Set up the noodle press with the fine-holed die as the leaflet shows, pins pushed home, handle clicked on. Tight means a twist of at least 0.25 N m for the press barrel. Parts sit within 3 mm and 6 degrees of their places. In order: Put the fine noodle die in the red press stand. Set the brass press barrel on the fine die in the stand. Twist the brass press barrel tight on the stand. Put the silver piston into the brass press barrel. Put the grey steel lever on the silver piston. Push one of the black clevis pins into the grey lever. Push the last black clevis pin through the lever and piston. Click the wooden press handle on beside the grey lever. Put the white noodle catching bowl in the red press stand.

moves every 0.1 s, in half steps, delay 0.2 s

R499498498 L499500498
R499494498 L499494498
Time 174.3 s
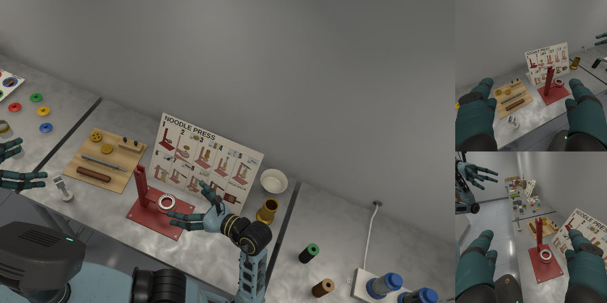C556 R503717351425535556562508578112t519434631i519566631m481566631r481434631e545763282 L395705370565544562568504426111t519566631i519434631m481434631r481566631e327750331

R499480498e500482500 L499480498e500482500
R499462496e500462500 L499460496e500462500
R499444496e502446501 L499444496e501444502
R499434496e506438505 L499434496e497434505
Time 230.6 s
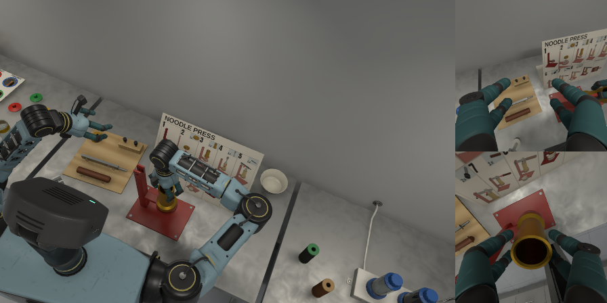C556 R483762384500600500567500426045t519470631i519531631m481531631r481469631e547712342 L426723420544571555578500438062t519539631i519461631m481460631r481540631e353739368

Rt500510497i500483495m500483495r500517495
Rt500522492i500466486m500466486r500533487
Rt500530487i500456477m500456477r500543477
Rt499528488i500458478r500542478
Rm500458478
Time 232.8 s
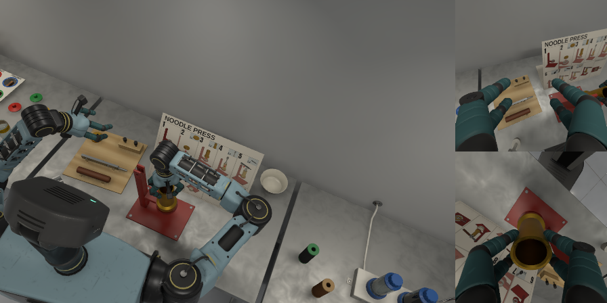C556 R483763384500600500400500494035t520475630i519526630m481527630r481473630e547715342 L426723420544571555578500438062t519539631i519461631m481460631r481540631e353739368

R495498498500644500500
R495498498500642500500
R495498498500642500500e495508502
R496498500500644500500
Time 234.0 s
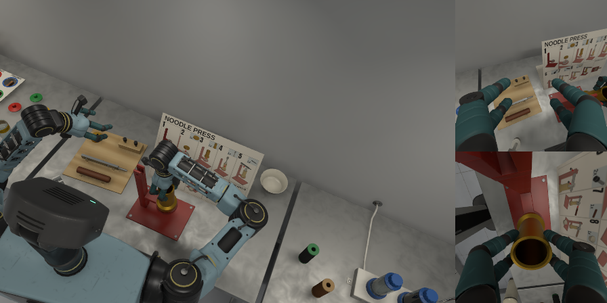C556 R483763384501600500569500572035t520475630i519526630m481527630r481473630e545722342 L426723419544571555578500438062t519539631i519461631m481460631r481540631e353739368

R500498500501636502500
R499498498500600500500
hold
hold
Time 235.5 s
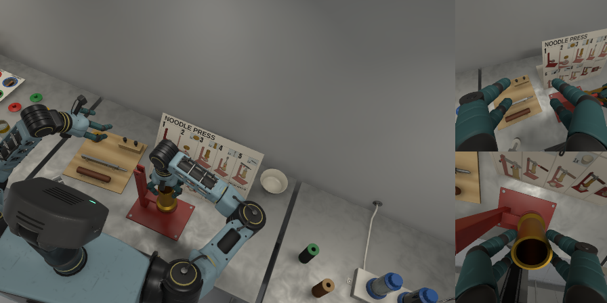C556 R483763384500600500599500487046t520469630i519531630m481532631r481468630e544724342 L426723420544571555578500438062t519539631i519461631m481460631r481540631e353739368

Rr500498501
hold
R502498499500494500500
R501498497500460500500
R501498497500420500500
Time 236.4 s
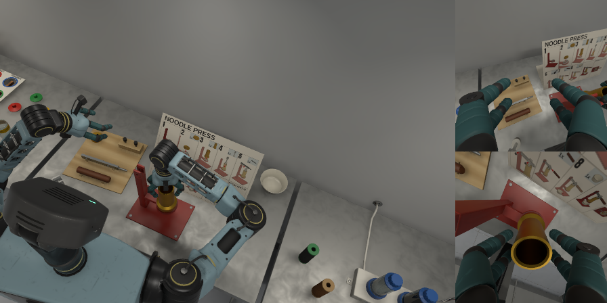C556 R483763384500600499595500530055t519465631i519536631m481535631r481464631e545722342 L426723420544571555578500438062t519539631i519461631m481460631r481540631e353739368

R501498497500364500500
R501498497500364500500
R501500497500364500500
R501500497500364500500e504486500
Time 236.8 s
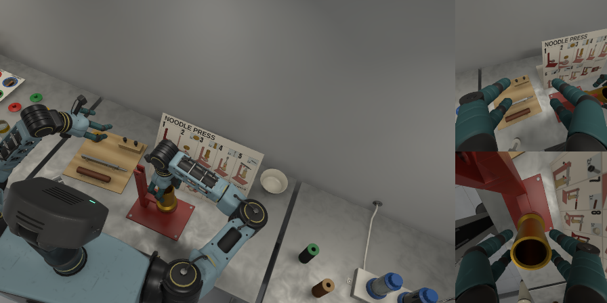C556 R483763384500600500550500587055t519465631i519536631m481535631r481464631e545720342 L426723420544571555578500438062t519539631i519461631m481460631r481540631e353739368

R501500497500364500500
R501498497500366500500
R501498497500366500500
R499498498498364501500
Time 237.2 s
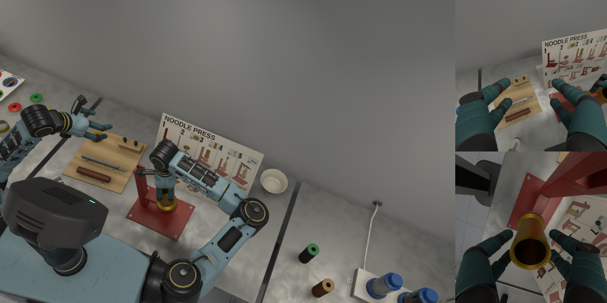C556 R483763384500600500477500597055t519465631i519536631m481535631r481464631e546718342 L426723420544571555578500438062t519539631i519461631m481460631r481540631e353739368

R499498498500364500500
R499500498500364500500e500484504
R501500497500364500500
R501500497499366498500
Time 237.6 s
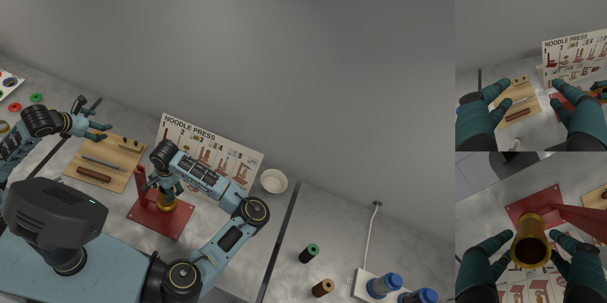C556 R483763384500600500417500556055t519465631i519536631m481535631r481464631e546717342 L426723420544571555578500438062t519539631i519461631m481460631r481540631e353739368

R501498497500366500500
R501498497500372500500
R501498497500406500500
R501500497500446500500
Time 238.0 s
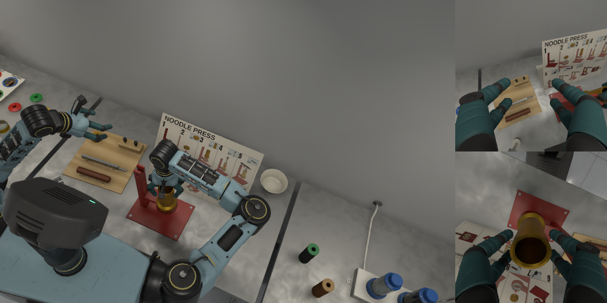C556 R483763384500600500401500485055t519465631i519536631m481535631r481464631e546715342 L426723420544571555578500438062t519539631i519461631m481460631r481540631e353739368

hold
hold
hold
hold
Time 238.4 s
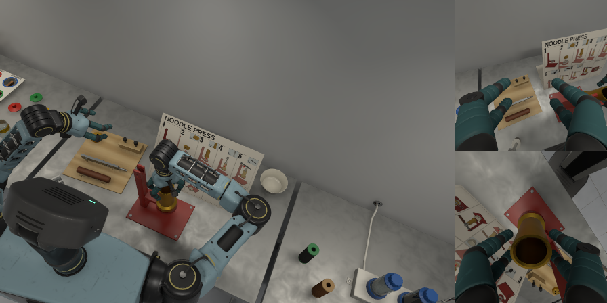C556 R483763384500600500411500454055t519465631i519536631m481535631r481464631e546715342 L426723420544571555578500438062t519539631i519461631m481460631r481540631e353739368

Rt499506501i500494500m500494500r500506500
Rt499512501i500488500m500488500r500512500
Rt500512500i500488500m500488500r500512500
Rt500502499i500496499m500496499r500504499
Rt500512496i500481494m500482494r500517495
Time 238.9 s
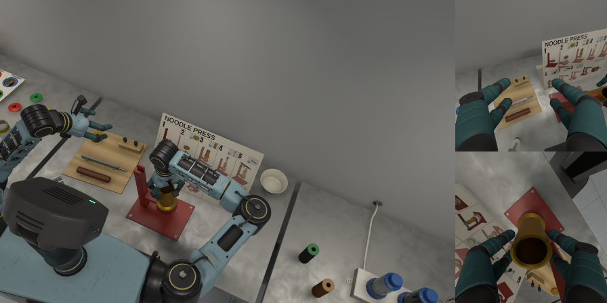C556 R483763384500600500411500454042t518471632i519530632m481529632r481471632e546715342 L426723420544571555578500438062t519539631i519461631m481460631r481540631e353739368

Rt500520492i500469487m500470487r500529488
Rt500521492i500468487m500469487r500530487
Rr500529488
hold
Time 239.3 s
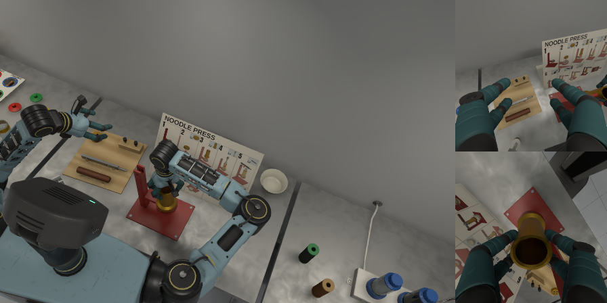C556 R483763384500600500411500454038t519474630i519527631m481526631r481474631e546715342 L426723420544571555578500438062t519539631i519461631m481460631r481540631e353739368

Rt499519494
R501496497499506498500
R501496497499542498500
R501496497500584500500
R500496496502616499500
R500496496502630499500t499522492i500465485m500467485r500533486e498504501
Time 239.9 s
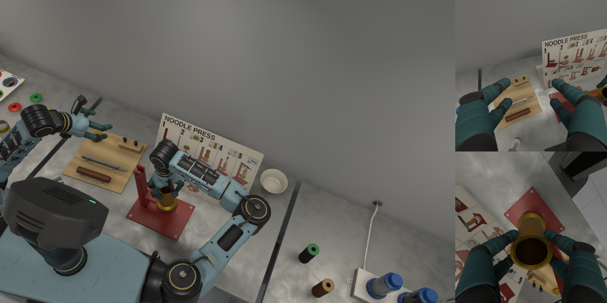C556 R483763384500600499407500464038t519474630i519527631m481526631r481474631e546716342 L426723420544571555578500438062t519539631i519461631m481460631r481540631e353739368

R500496496500634500500t499525490i500461481m500463482r500536482
R500496496500636500500t499528489i500458478m500459479r500540479
R499496494500638500500
R498496495500638500500
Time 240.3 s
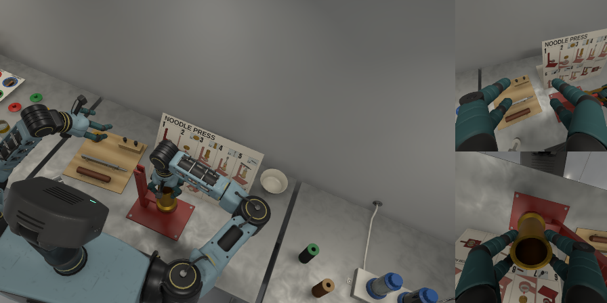C556 R483763384500600500406500533037t519474630i519527631m481526631r481474630e546717342 L426723420544571555578500438062t519539631i519461631m481460631r481540631e353739368

R498496495500638500500e496504502
R498496495500638500500
R498496495500638500500
R496496495500638500500
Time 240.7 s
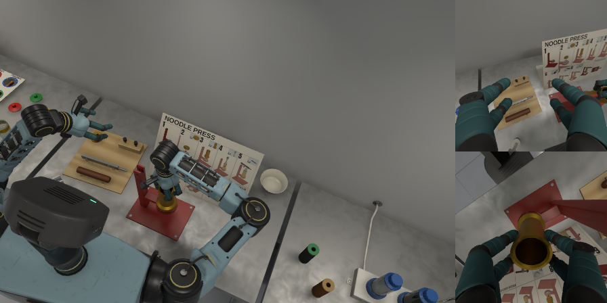C556 R483763384500600500455500589037t519474630i519527631m481526631r481474630e546718342 L426723420544571555578500438062t519539631i519461631m481460631r481540631e353739368

R496496495500636500500
R496496495500636500500
R494496496500638500500
R494498496500632500500e496506502
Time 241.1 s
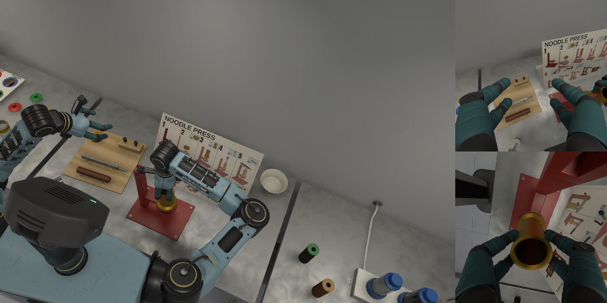C556 R483763384500600500529500596037t519474630i519527631m481526631r481475630e546720341 L426723420544571555578500438062t519539631i519461631m481460631r481540631e353739368

R495496498501596502500
R497496497501556502500
hold
hold
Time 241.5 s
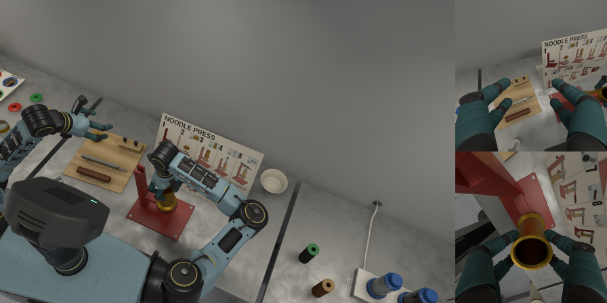C556 R483763384500600500580500560037t519474630i519527631m481526631r481475630e545721341 L426723420544571555578500438062t519539631i519461631m481460631r481540631e353739368

R497496497500506500500
hold
Rt500521493i501467486m501467486r501531487 Lt500495500i500505500m500505500r500495500
Rt500507498i500488497m500488497r500511497
Rt500499500i500501500m500501500r500499500 Lt500495500i500505500r500495500
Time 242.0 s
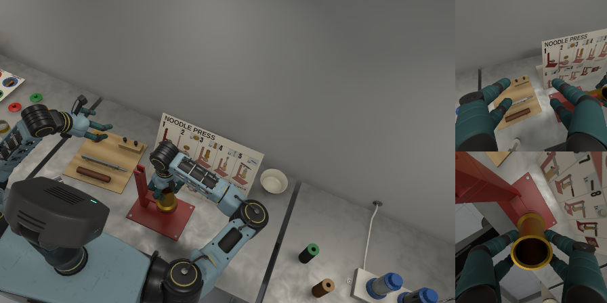C556 R483763384500600500583500556037t519474630i519527631m481527631r481475630e545721341 L426723420544571555578500438061t519538631i519461631m481461631r481539631e353739368

Rt500497500i500503500m500503500r500497500 Lt500496500i500505500m500505500r500495500
R497498497t500495500i500504500m500504500r500495500 Lt500493499i500511498m500511498r500489498
Rt500490501i500508500m500508500r500489500 Lt500498500i500502500m500503500r500497500
Rt500492501i500509500m500508500r500489500
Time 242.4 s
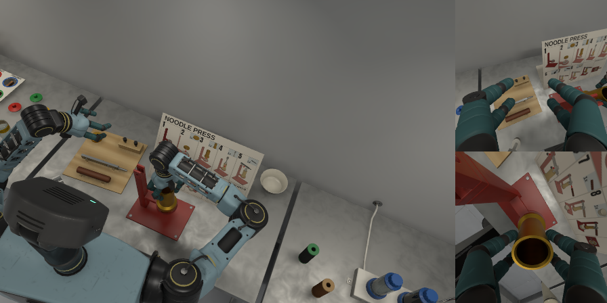C556 R483763384500600500584500554044t519471630i519531631m481531631r481472631e545721341 L426723420544571555578500438047t519532631i519468631m481468631r481532631e353739368

Ri500507500r500493500
Ri500502500m500502500
Ri500499500 Lt500501500
R501496497m500499500 L498500496
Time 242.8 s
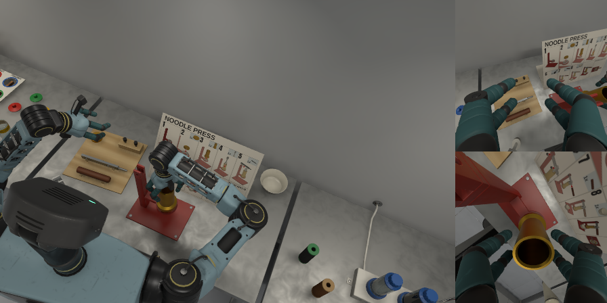C556 R482763384500600500584500554059t519463631i519538631m481538631r481463631e545721342 L426723420544571555578500438047t519532631i519468631m481469631r481531631e353739368

R501482497 L486512493498504501500
R503464497500498500500e502476505 L470526487495510502500
R510444498503496503500e512456501 L450544481490516502500
R522430501505492506500 L435554477488518503500
R553428505513486514500 L422560474488520503500
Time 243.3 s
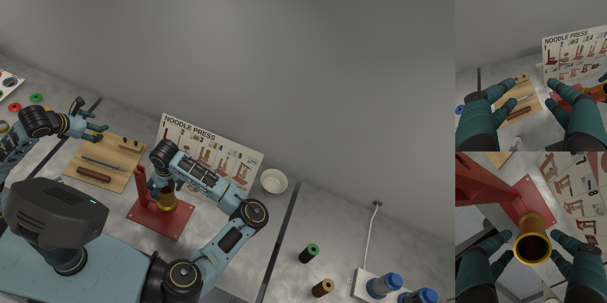C556 R483759384499600501584500554058t519463631i519537631m481538631r481463631e546718342 L422727418545573552575499434048t519532631i519468631m481468631r481532631e349740364

R583432509519480522500 L419558471491520504500
R608436511524478529500 L416556470491518504500
R619440510527476530500 L417554467494516505500
R621442511527476530500 L415554468494514505500
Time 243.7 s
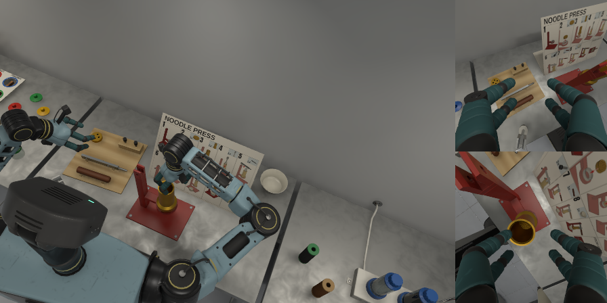C556 R493748386488599509578504562058t519463631i519537631m481538631r481463631e556714332 L409737414550576542568496427048t519532631i519468631m481468631r481532631e339743350

R621444511528476529500 L415556466495514504500
R621446511528476529500 L416560465496512506500
R621446511528476529500 L419564462498510505500
R623448510528476529500 L428570458499506507500
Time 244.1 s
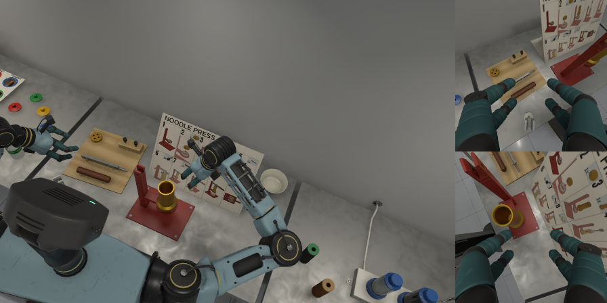C556 R512739388469593520568507573058t519463631i519537631m481538631r481463631e565712314 L396746409552578536562495422048t519532631i519468631m481468631r481532631e335747336

R623448510528476529500 L438576455499504507500
R623450510530476528500 L452582451500502509500
R620452509529476526500 L464586450501502508500
R609456508526480523500 L475580454501500508500
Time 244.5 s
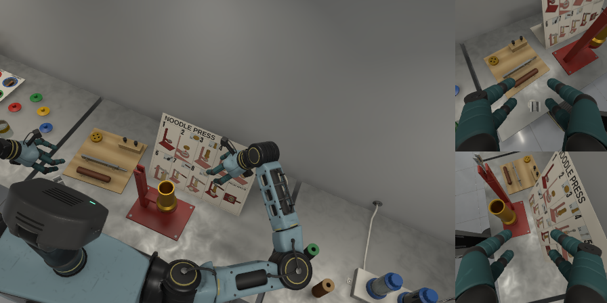C556 R531730390451583528556505582058t519463631i519537631m481538631r481463631e568710303 L386757402551579534559497419048t519532631i519468631m481468631r481532631e337753321

R590464505522482521500 L485568461
R559476504 L492546473
R529488502508494507500 L495526485
hold
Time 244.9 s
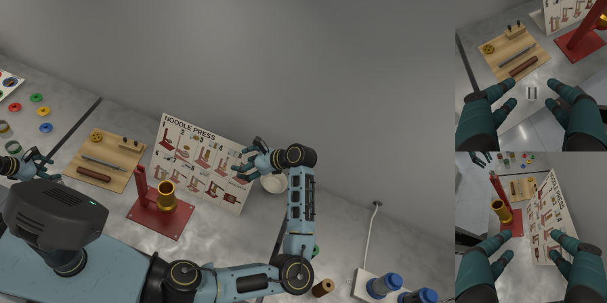C556 R547724392438572532547501588058t519463631i519537631m481538631r481463631e568710303 L383769396548580535559500419048t519532631i519468631m481468631r481532631e341755308

hold
hold
hold
hold
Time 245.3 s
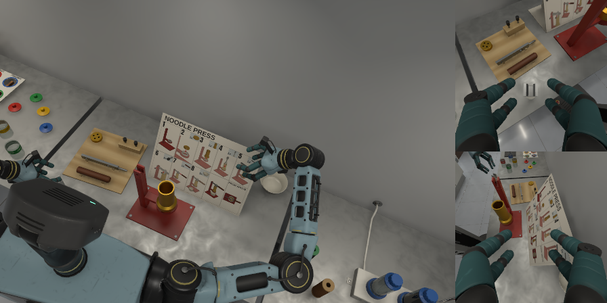C556 R548723392437571533546500589058t519463631i519537631m481538631r481463631e568710303 L383770395548581535559500419048t519532631i519468631m481468631r481532631e341755307

hold
R499500498
R502500499
hold
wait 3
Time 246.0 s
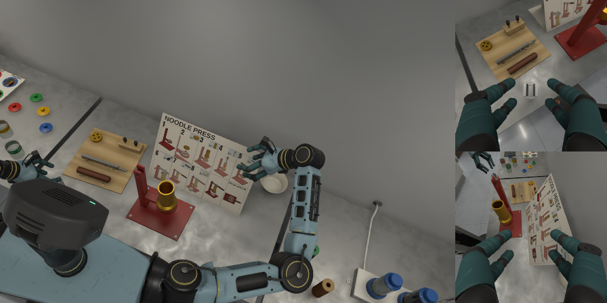C556 R548723392437571533546500589058t519463631i519537631m481538631r481463631e568710304 L383770395548581535559500419048t519532631i519468631m481468631r481532631e341755307

L503510501501500502500
L507520506
L511532510
L514540511
L517540512
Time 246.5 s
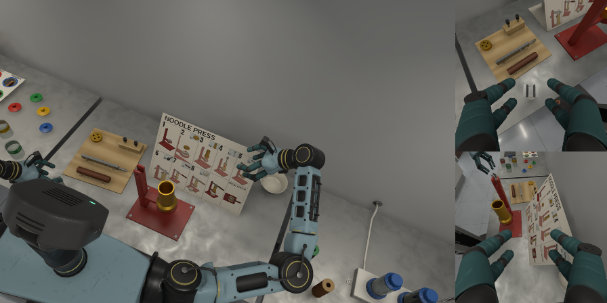C556 R548723392437571533546500589058t519463631i519537631m481538631r481463631e568710304 L384773396547581535559500419048t519532631i519468631m481468631r481532631e342756307

L517538512
L516530510
L512526508
L509516505
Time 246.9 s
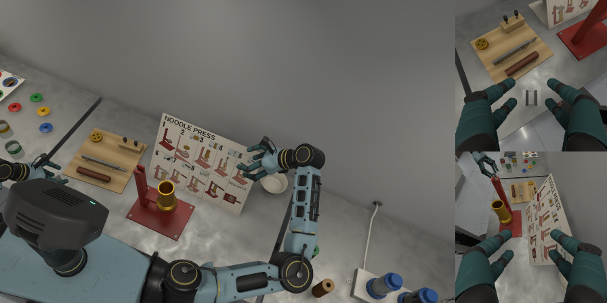C556 R548723392437571533546500589058t519463631i519537631m481538631r481463631e568710304 L387779399547581535559500419048t519532631i519468631m481468631r481532631e343757308

hold
hold
hold
hold
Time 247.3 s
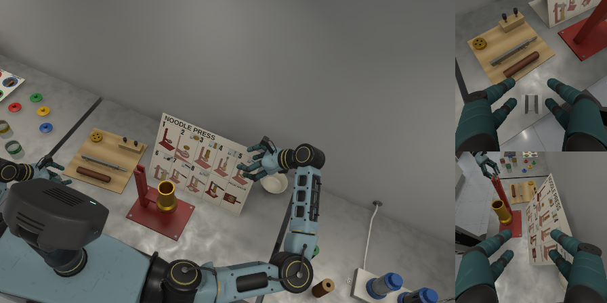C556 R548723392437571533546500589058t519463631i519537631m481538631r481463631e568710304 L388781400547581535559501419048t519532631i519468631m481468631r481532631e343757309

Lm500511500r500489500
hold
Lm500511500r500489500
Lm500508500r500492500
hold
Lm500508499r500491499
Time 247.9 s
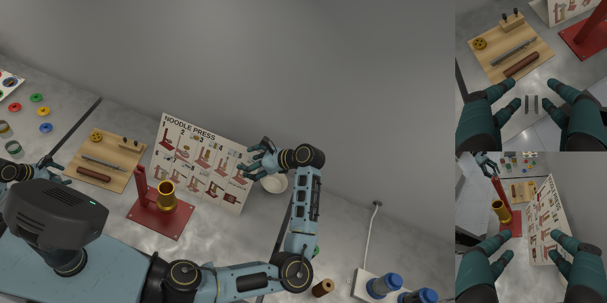C556 R548723392437571533546500589058t519463631i519537631m481538631r481463631e568710304 L388781400547581535559501419048t519532631i519468631m481479631r481522631e343757309

Lm500511498r500489498
Lm500515496
Lm500516495
Lm500516494
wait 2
L499490498
L499478498
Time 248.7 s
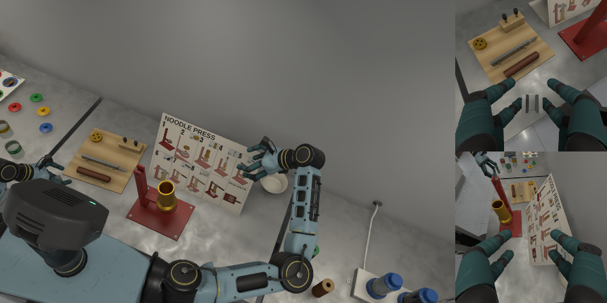C556 R548723392437571533546500589058t519463631i519537631m481538631r481463631e568710304 L388781399547581535559501419048t519532631i519468631m481483632r481522633e343757309

L499462498
L498452496
L498450496
L498456496
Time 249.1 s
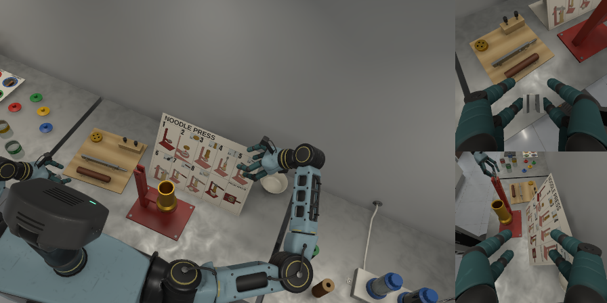C556 R548723392437571533546500589058t519463631i519537631m481538631r481463631e568710304 L388776399547581535559500420048t519532631i519468631m481483631r481522633e342757310

hold
L499484498
hold
hold
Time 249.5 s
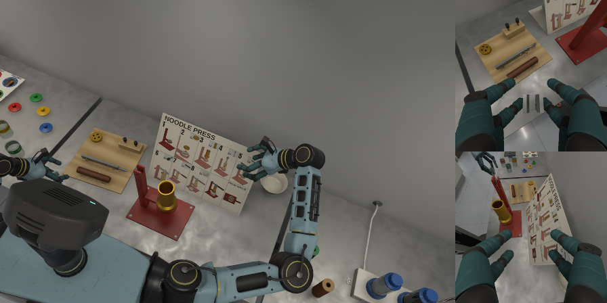C556 R548723392437571533546500589058t519463631i519537631m481538631r481463631e568710304 L388771399547581535559501419048t519532631i519468631m481483631r481522633e341756312

hold
L522488505502508499500
L549476515503516497500
L579462524506526495500
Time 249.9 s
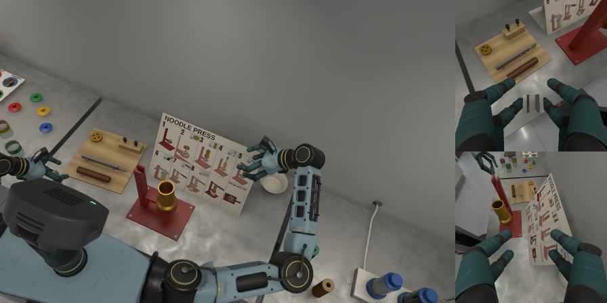C556 R548723392437571533546500589058t519463631i519537631m481538631r481463631e568710304 L389770399547581535559501419048t519532631i519468631m481483631r481522633e341756313

L599450530508532494500
L612442531508536494500
L616434529508536494500
L617430526508534494500
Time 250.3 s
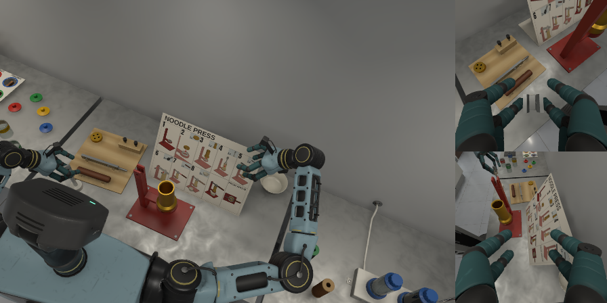C556 R548723392437571533546500589058t519463631i519537631m481538631r481463631e568710304 L403764404554579529545502411048t519532631i519468631m481483631r481522633e341755328

L616426524508532494500
L616422520507532497500e568486621
L617420517507530497500
L618418513508530499500
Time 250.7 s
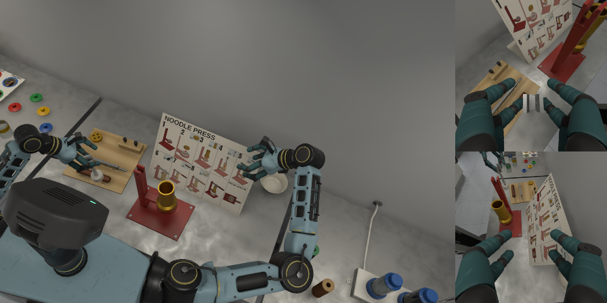C556 R548723392437571533546500589058t519463631i519537631m481538631r481463631e568710303 L422753409561576522529505404048t519532631i519468631m481483631r481522633e347753348

L618416508506528499500
L617416502506528499500
L617414496505528502500
L616414490503528503500
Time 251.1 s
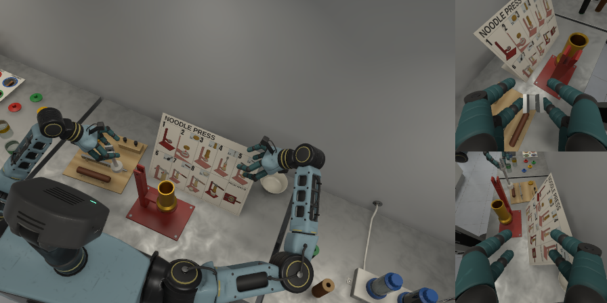C556 R548723392437571533546500589058t519463631i519537631m481538631r481463631e568710303 L441740411563576514513507401048t519532631i519468631m481483631r481522633e361748365

L615414483503528503500
L615416472502530504500e600426562
L613420464500532504500e593416555
L610426448498534505500e593418541
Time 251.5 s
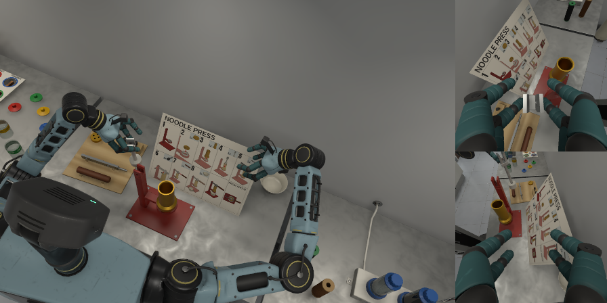C556 R549723392437571533546500589058t519463631i519537631m481538631r481463631e568710303 L460727409563577505498509400048t519532631i519468631m481483631r481522633e378738377

L606434433496536506500e586418531
L594452412492538506500e579430519
L581470398488540508500e569448508
L561486396487538506500e550460504
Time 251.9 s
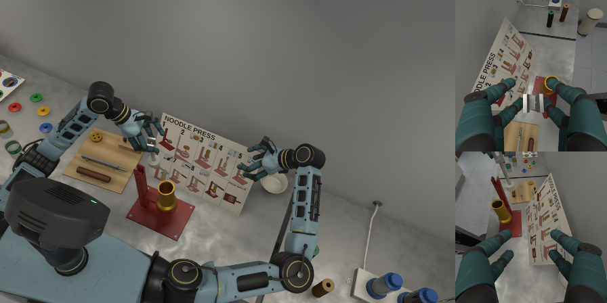C556 R549723392437571533546500589058t519463631i519537631m481538631r481463631e568710303 L477717400559580491478506403048t519532631i519468631m481483631r481522633e392725383

L541498407487532506500e538474501
L523502435491522504500e520486500
hold
hold
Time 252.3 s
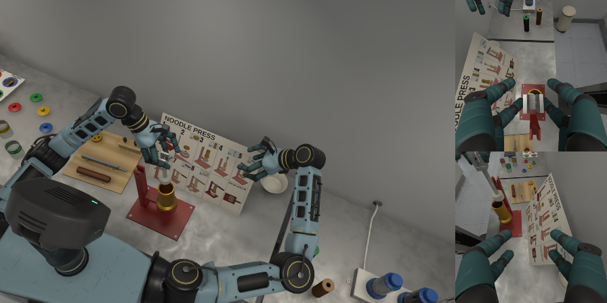C556 R549723392437571533546500589058t519463631i519537631m481538631r481463631e568710303 L485716385553581476461498408048t519532631i519468631m481483631r481522633e398720384

hold
hold
hold
hold
hold
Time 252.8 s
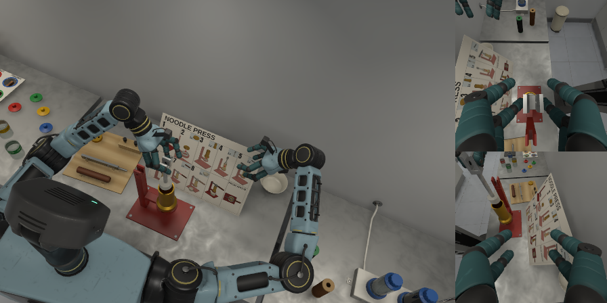C556 R549723392437571533546500589058t519463631i519537631m481538631r481463631e568710303 L486717383552581474459497409048t519532631i519468631m481483631r481522633e399720384

L497498497
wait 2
L495508498499500498500
L496518500
L496528502
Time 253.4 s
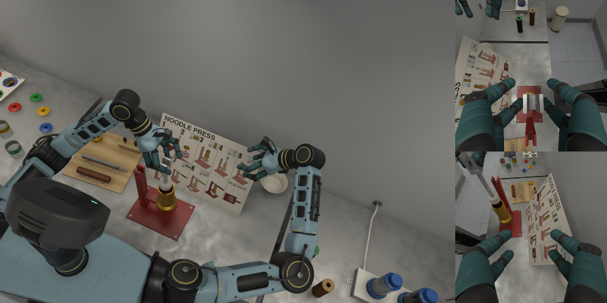C556 R549723392437571533546500589058t519463631i519537631m481538631r481463631e568710303 L486717383552581474459497409048t519532631i519468631m481483631r481522633e399720384

L496532502497500499500
L496538500
L496546500
L497558497
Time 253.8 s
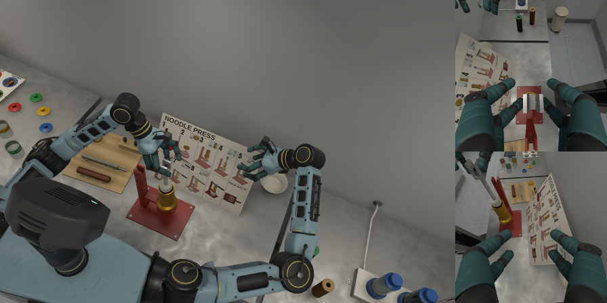C556 R549723392437571533546500589058t519463631i519537631m481538631r481463631e568710303 L486722383553580473459496409048t519532631i519468631m481483631r481522633e397724383

L497570497
L497580497
L497584499
L497578499
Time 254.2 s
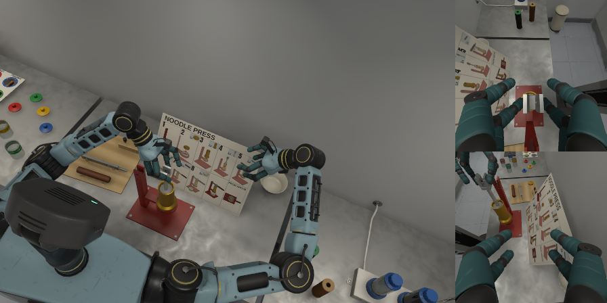C556 R549723392437571533546500589058t519463631i519537631m481538631r481463631e568710303 L486733383553580472459496409048t519532631i519468631m481483631r481522633e394730381

L497570497
L495552498
L497534497
L497518497
